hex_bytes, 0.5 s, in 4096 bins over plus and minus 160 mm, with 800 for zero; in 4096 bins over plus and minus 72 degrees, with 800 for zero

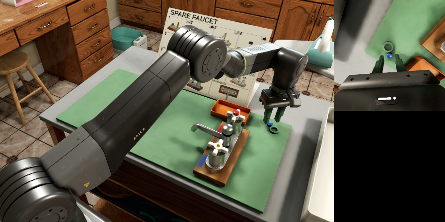R 362 671 719, 0 100 0, -98 0 -19, 31. Base. Camera 715, 0 66 75, 100 0 0

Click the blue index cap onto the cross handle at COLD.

80280385E800800800B7C800800800
